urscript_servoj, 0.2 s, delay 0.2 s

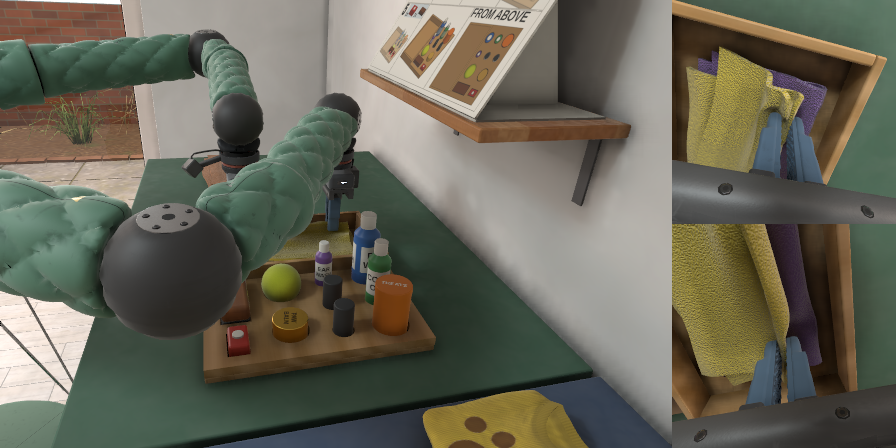R joints 86 35 -85 98 -93 93 -117, 805 -93 57, -1 0 -100, 0 100 0, 7. L joints 96 22 -96 112 93 -84 90, 632 -91 57, 0 0 -100, 0 100 0, 7. Torso joints 522. Base. Camera 587 -893 460, 24 86 -44, 97 -25 4
servoj([1.5034, 0.6051, -1.4755, 1.7090, -1.6217, 1.6295, -2.0458]) # right
rq_move(238) # right
servoj([1.6744, 0.3773, -1.6801, 1.9578, 1.6250, -1.4652, 1.5768]) # left
rq_move(238) # left
set_torso([0.522])
set_base([0.000, 0.000, 0.0000])

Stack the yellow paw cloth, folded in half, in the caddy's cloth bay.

servoj([1.4909, 0.5981, -1.4815, 1.7082, -1.6357, 1.6168, -2.0418]) # right
rq_move(241) # right
servoj([1.6604, 0.3855, -1.6893, 1.9638, 1.6076, -1.4579, 1.5757]) # left
rq_move(242) # left
set_base([0.000, 0.000, -0.0001])
